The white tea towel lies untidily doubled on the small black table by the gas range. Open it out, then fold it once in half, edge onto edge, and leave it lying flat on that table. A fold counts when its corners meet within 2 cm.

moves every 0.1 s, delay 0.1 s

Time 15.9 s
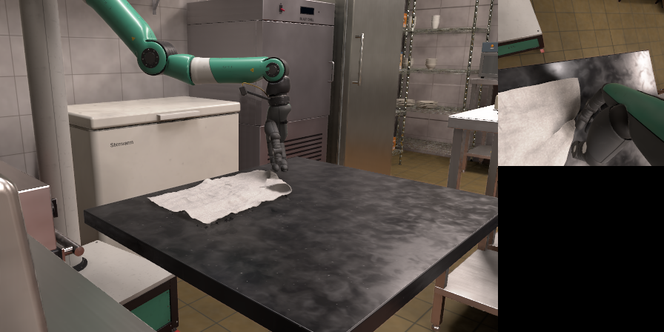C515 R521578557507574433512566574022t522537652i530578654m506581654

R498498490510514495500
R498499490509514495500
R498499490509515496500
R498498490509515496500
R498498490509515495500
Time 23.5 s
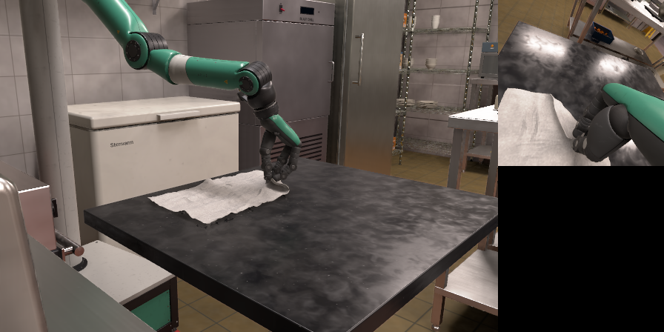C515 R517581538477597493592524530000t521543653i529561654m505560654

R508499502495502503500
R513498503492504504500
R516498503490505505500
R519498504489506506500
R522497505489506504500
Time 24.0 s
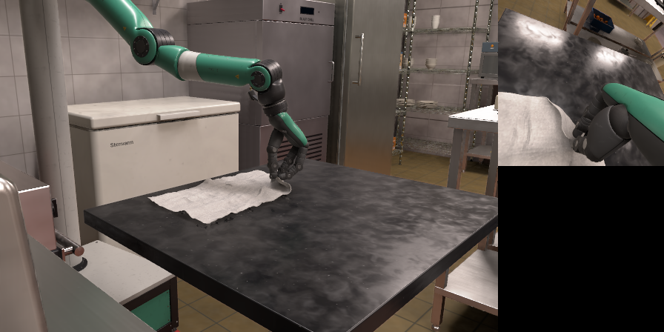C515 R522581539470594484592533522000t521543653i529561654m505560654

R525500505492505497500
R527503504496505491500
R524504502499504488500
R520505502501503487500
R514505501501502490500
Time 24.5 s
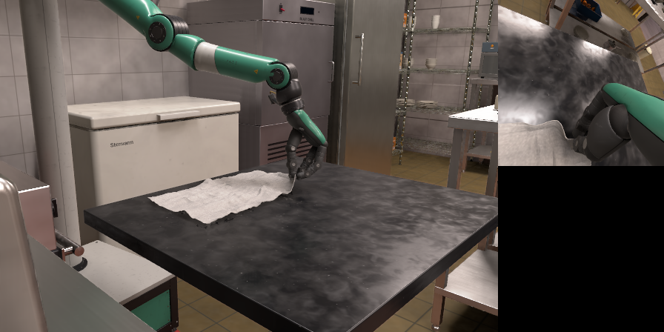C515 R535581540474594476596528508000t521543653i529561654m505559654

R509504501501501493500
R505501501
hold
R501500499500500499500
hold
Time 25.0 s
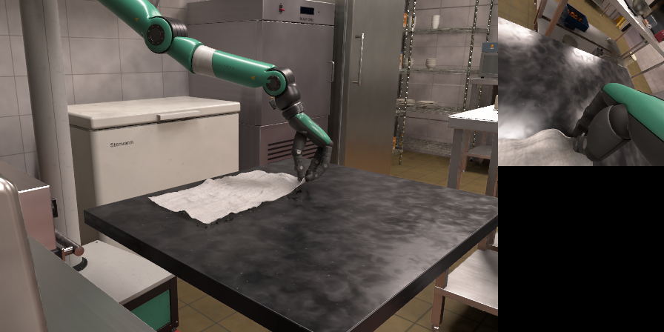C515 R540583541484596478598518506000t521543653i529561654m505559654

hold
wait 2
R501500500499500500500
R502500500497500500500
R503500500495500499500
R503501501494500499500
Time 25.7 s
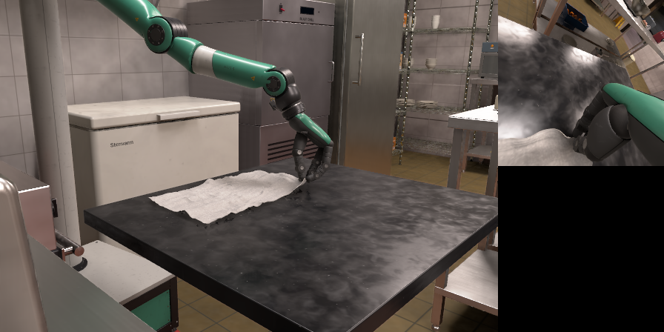C515 R541583541485596476598517506000t521543653i529561654m505559654

R503501500495500499500
R502500500496500500500i500494498m501499500
R500499500t501504499i500501500m500505501
R500498500t501495500i500513501m500514501
Rt501489500i500519500m500521501
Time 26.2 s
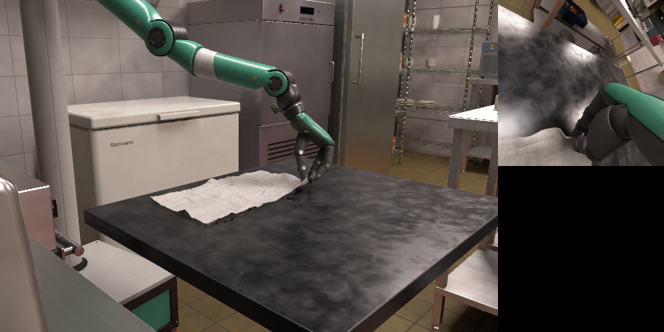C515 R542583540485594468598517505000t521543653i530561654m506560654

Rt501488501i500521501m500515500
Rt500492500i500514499m500512500
hold
R501497500501499499500
R503494500503497499500m500502500
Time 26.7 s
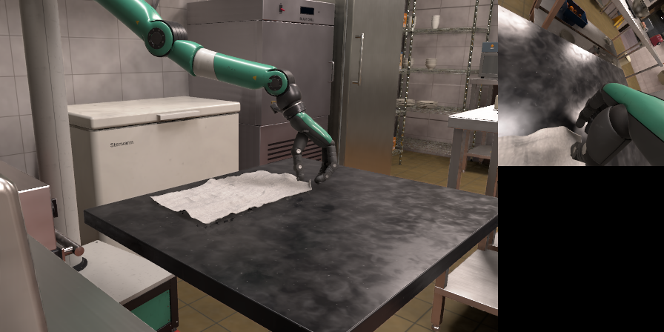C515 R542583540486594468598517505031t522532653i530584654m506583654

R503492500505496499500
R504489499506496499500
R504491499506496499500
R504493500505497500500
hold
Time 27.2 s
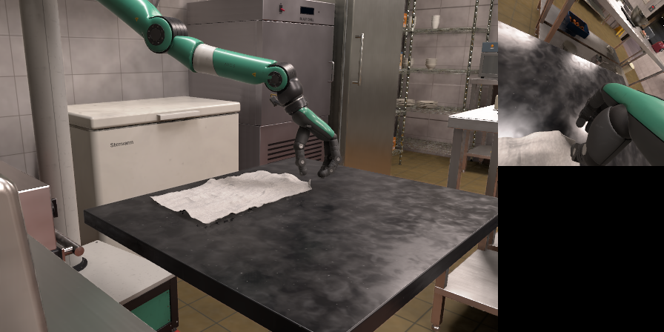C515 R544578540490596476598514513032t521532653i530584654m506584654

hold
R499500500
hold
hold
R497500503501497500500
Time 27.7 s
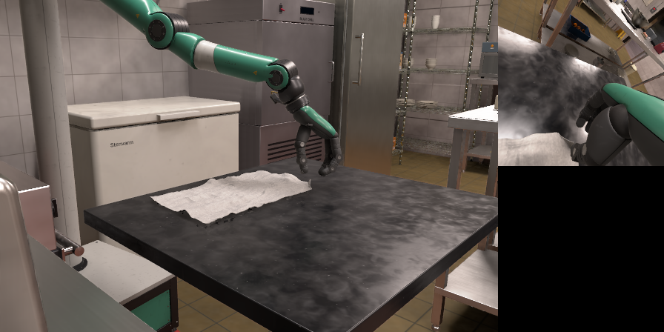C515 R545578541489597478598514514032t521532653i530584654m506584654

R495500506501494502500
R492500510502491503500
R490500513503488504500
R487501514503486505500
R487500515503485506500
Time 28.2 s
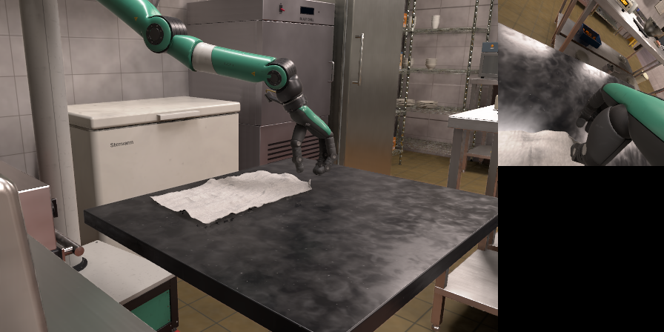C515 R541578545488597479594517528032t521532653i530584654m506584654

R486500516504485506500
R487499516504485506500
R487500516504486506500
R486501516504486506500
R485507514503487505500
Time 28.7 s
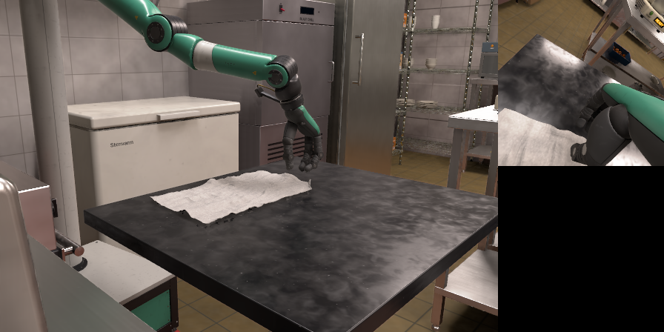C515 R533578555484597481579524557032t521532653i529584654m506584654

R485512511503489504500
R488515506502494503500
R492513502
R496508500
R499502500
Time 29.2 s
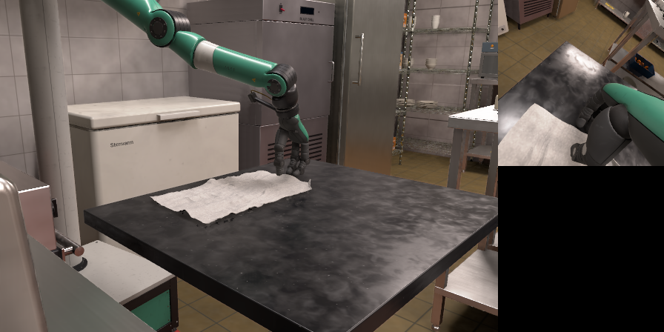C515 R527585559481597482569526568032t521532653i529584654m506584654

hold
hold
R501500498501500499500t500503500i500499500m500497500
R502501497503500497500t500505500i500493500m500495500
R500502496505500495500i500492500m500495500
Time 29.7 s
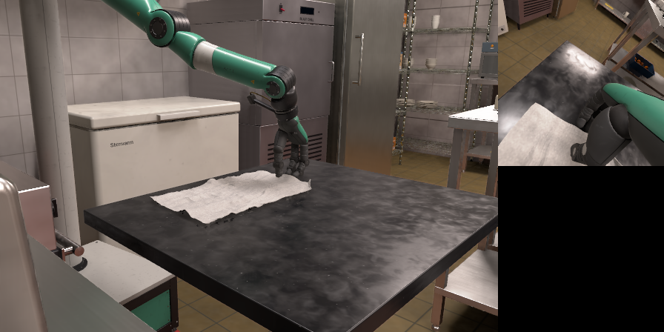C515 R527585558482597483569524568030t521533653i529583654m506583655

R498502497505500495500t500504500i500496500m500495500
R498501498503500496500t500504500i500497500m500495500
hold
Rt500501500i501500500m500499500
R500500500t500504499i500497499m500498499
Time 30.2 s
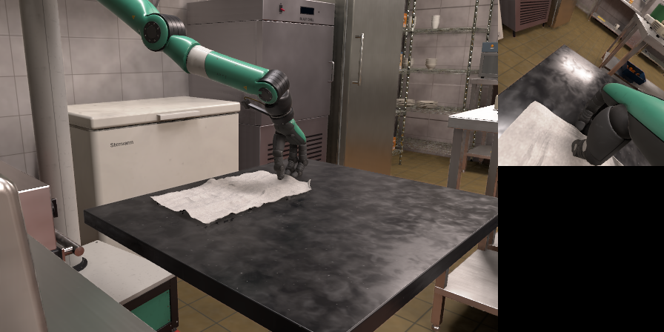C515 R527585557489599489571516569017t522539653i529576654m506576655

R500500500501500500500t500507498i500495499m500497499
R499501499505500496500
R498502497508500492500
R497502498506500493500t500496502i500503501m500501501
Rm500502501
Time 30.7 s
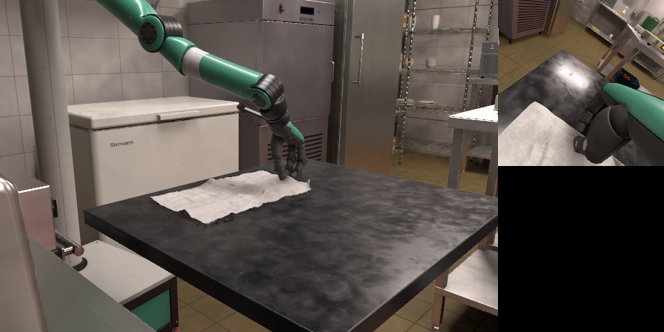C515 R527586557496600496572505570006t522546651i530571653m506573654

R500500500501500500500
Rt500501500i500500501m500497500
Rt500506500i500497501m500495500
Ri500496500m500495500
Rt500505500i500494500m500495500
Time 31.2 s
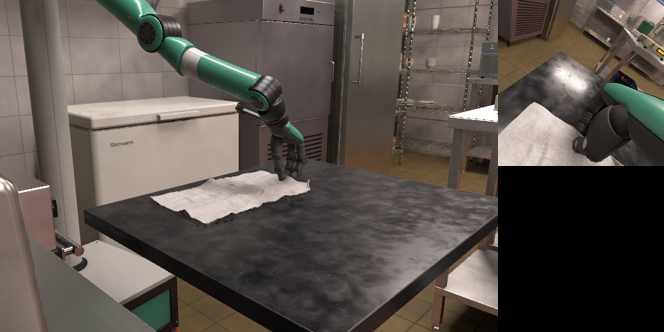C515 R527586557497600498572503570008t522544653i530573655m506571655

Rt500505500i500494500m500495500
Rt500505500i500494500m500494500
R499501500t500505500i500493499m500494500
Rt500506500i500492499m500494500
Rt500504499i500495499m500499500
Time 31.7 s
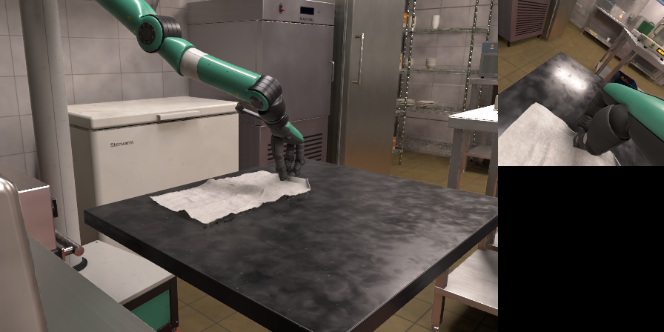C515 R527586557497600498572503570000t522548654i530567656m505563655

Rt500509497i500493497m500498498
Rt500514496i499490497m501496498
hold
hold
Rm500496498
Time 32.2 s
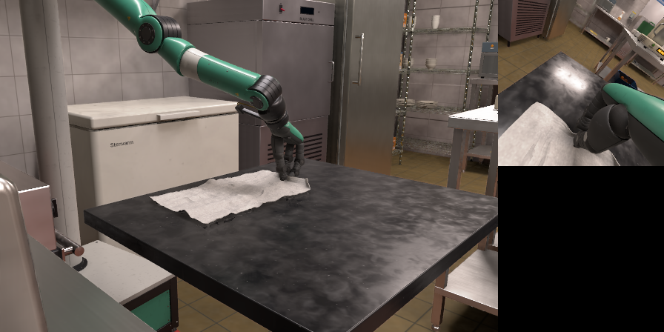C515 R527586557497600498572504570000t521549655i530565656m506563655

Ri500490497
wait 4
R498500500501500499500
R497497498503500497500
R496493496504500496500
R496491496505500495500
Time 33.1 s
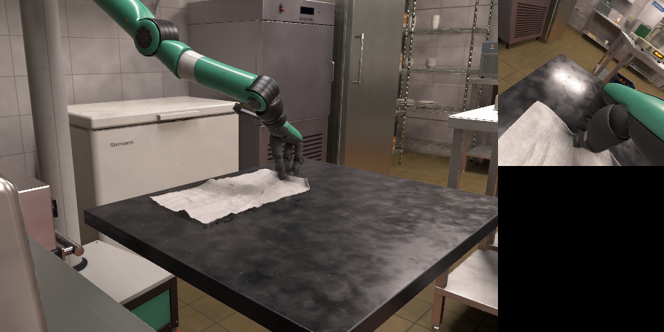C515 R526585556500600500572500570000t522549655i530565656m505562655

R496492497505500496500
R497494497503500497500
hold
R500499500
hold
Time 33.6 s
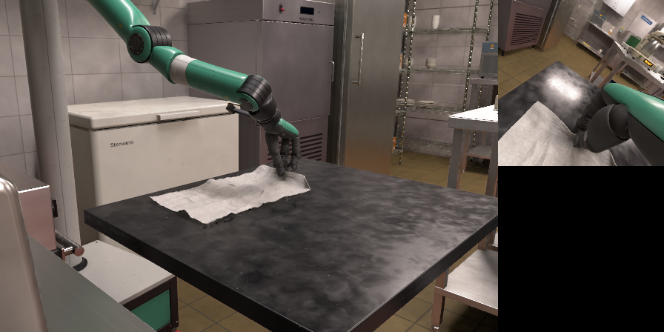C515 R525582555506600506571492570000t522549655i530565656m505562655

hold
R501501501499500501500
R502503503497500503500
R504505504495500505500
R505506504493500506500
R504505504494500506500
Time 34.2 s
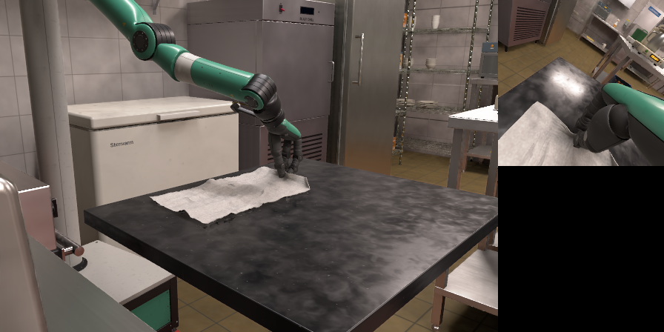C515 R526583556500600500571500570000t522549655i530565656m505562655

R503504504496500504500i499491497
R502501501498500502500t500506497i499497498m500502499
Rt500493499i500509500m500514500
Rt500484499i500513499m500520500
R500500500t501483499i500520500
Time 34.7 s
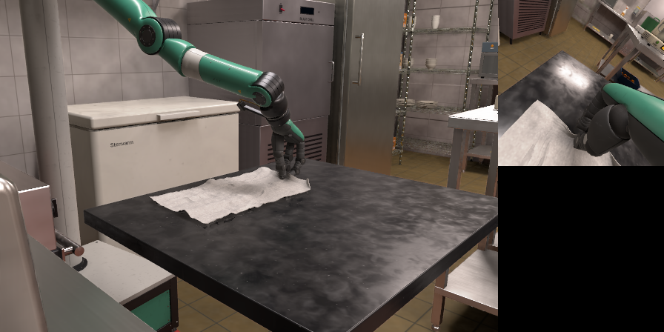C515 R526585557495600495571507570002t521546654i530567656m505570655

Rt500488499i500516499m500511499
Ri500508500m500504500
Rt500499500
hold
hold
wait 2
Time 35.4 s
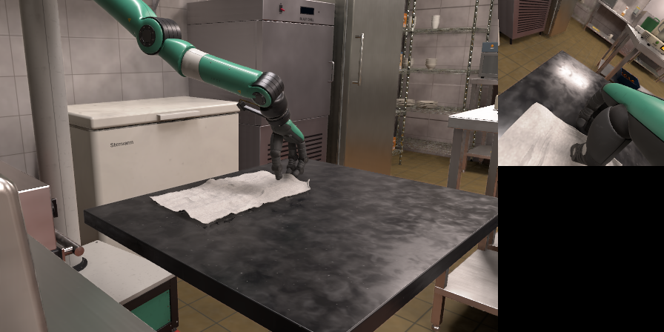C515 R526585557495600495571507570033t521531653i530585655m505584655

R500499500
R501493501
R501486501500501500500
R501481498500505500500
R502481494500509500500
R502490491500513500500
